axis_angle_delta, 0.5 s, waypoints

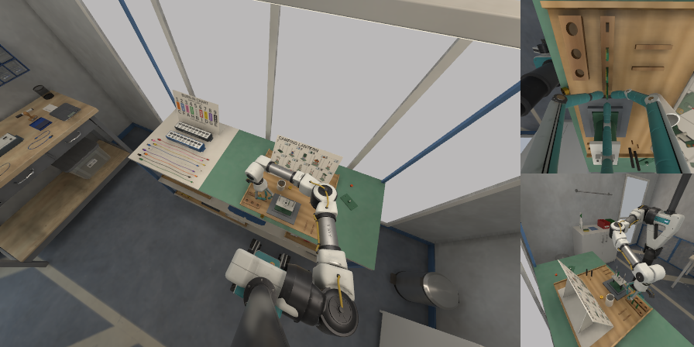R 420 159 68, 0 -27 -96, 87 -48 13, 17, tips 0 -15 200, 13 7 199, -13 7 200. Base. Camera 37 26 1135, 43 20 -88, 42 -91 0

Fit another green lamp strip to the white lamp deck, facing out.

position: 0.0 0.0 -0.3; rotation: 0.71 -0.48 -0.51 0.1; gripper: 0.5; thumb: 0.0 0.8 0.0; index: -0.6 -0.3 0.0; middle: 0.6 -0.4 0.0
base: 0.0 0.0 0.0
